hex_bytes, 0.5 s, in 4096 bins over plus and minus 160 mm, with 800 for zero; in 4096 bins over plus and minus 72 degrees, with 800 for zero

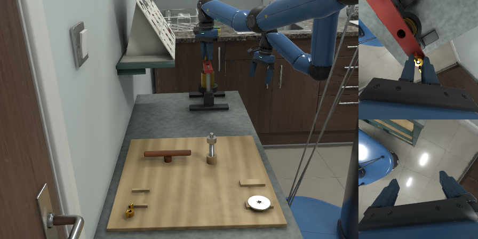R 377 557 1732, -15 99 2, -57 -10 81, 94. L 109 410 1618, 0 100 0, -74 0 68, 20. Base. Camera 1408, -2 40 91, 100 4 0

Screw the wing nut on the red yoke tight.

80080080080080080000080B7FA803803801E94E0C800800800
